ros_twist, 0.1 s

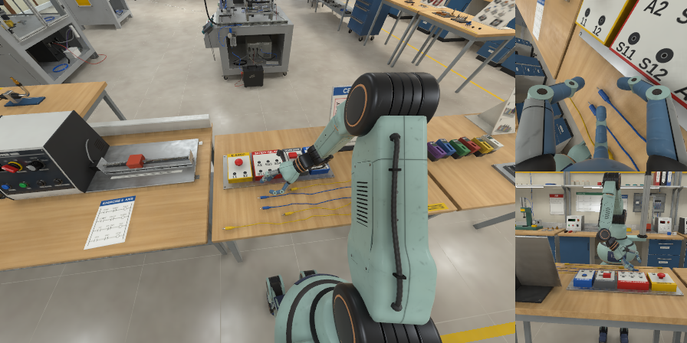R 436 96 67, 1 74 -67, 0 -67 -74, 56, tips 0 -36 147, 30 18 146, -31 18 146. Base. Camera 45 200 715, 58 -8 -81, -14 -99 0

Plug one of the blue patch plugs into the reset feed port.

twist: {linear: {x: -0.009, y: 0.002, z: -0.010}, angular: {x: 0.00, y: 0.00, z: 0.00}}
gripper: {position: 0.043}
thumb: {thumb_x: 0.000, thumb_y: 0.060, thumb_z: 0.000}
index: {index_x: -0.051, index_y: -0.031, index_z: 0.000}
middle: {middle_x: 0.049, middle_y: -0.030, middle_z: 0.000}
cmd_vel: {linear: {x: 0.000, y: 0.000}, angular: {z: 0.00}}
